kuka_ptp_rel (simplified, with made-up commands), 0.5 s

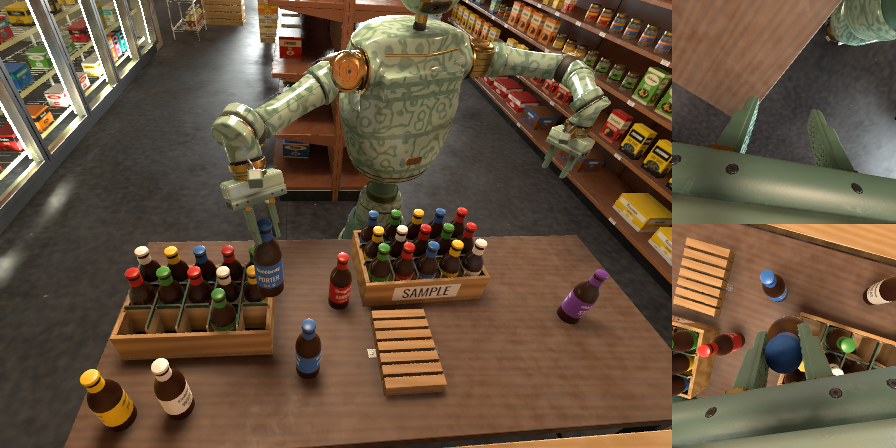R joints 25 66 13 86 112 -123 26, 439 -588 385, 40 7 -91, 16 -99 0, 30. L joints 88 69 -87 115 122 -109 -5, 402 340 312, 0 0 -100, -100 -10 0, 52. Torso joints 435. Base. Camera 971 -717 898, -66 35 -66, 42 90 6

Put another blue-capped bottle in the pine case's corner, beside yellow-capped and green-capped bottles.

R: PTP_REL {A1 -1.97, A2 -5.72, A3 5.83, A4 -8.54, A5 -10.47, A6 3.56, A7 -11.92}
R: GRIP(19.3)
L: PTP_REL {A1 -0.04, A2 0.05, A3 0.00, A4 0.03, A5 -0.06, A6 0.06, A7 -0.04}
